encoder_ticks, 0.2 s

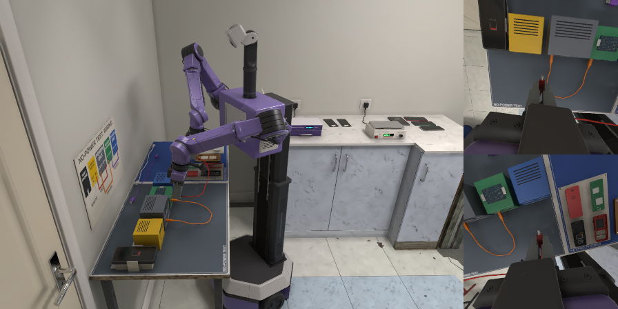R joints 153 7 49 130 -36 -54 132, 337 -48 202, 15 -10 -98, -57 -82 0, 10. L joints 133 44 39 106 -47 -68 27, 524 223 203, 14 -10 -99, -57 -82 0, 10. Torso joints 813. Base. Camera 879 1275 944, -44 -77 -46, -87 50 0
3788,2123,2604,3523,1635,1431,3550,10,3567,2552,2496,3249,1516,1272,2356,10,813,0,0,2048

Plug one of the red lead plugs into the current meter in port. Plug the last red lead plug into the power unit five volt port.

3788,2124,2603,3524,1634,1432,3549,0,3566,2548,2496,3249,1516,1273,2359,0,813,-1,0,2088
